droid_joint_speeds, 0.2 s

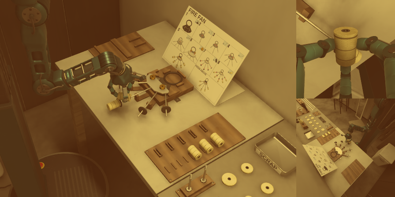R joints 8 -9 125 24 -83 144, 369 -1 100, 0 -1 -100, -86 -51 1, 35, tips 0 -25 152, 22 13 152, -22 13 152. Torso joints 739. Base. Camera 130 -1201 1324, 20 67 -71, 96 -27 1

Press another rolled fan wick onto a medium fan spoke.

[-1.00, -0.30, 0.23, -0.23, 0.20, 0.34, 0.87, 0.000, 0.000, 0.000, 0.000, 0.000, 0.000, 0.000, 0.000, 0.000, 0.000, 0.000, 0.000, 0.00]
